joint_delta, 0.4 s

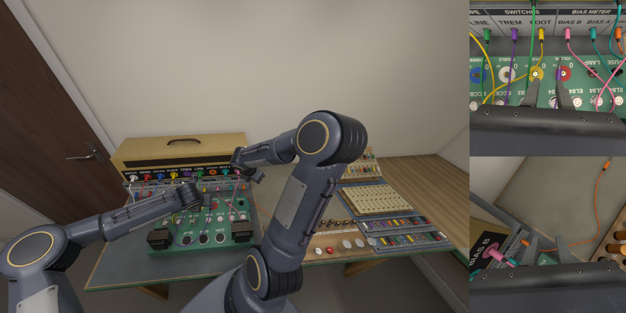R joints 26 9 7 120 -66 52 111, 349 -451 191, 3 -49 -87, -100 -6 -1, 28. L joints -10 75 60 93 -97 65 61, 436 -198 138, 35 -30 -89, -66 -75 0, 28. Torso joints 558. Base. Head -40 41. Camera 37 -56 760, 58 -48 -66, -64 -77 0

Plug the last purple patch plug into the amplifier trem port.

R598510417477492432495500 L455539483465479502535500 B500500500
